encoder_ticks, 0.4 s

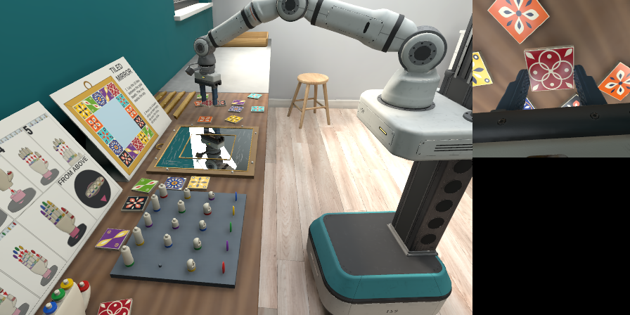R joints 25 68 51 0 61 -75, 715 -312 60, 0 0 -100, 76 -65 0, 55. Torso joints 505. Base. Camera 608 867 502, 0 -85 -53, -100 2 -3
2338,2820,2632,2048,2742,1194,55,505,0,0,2048

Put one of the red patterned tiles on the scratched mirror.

2243,2835,2600,2050,2758,1095,47,505,0,0,2048
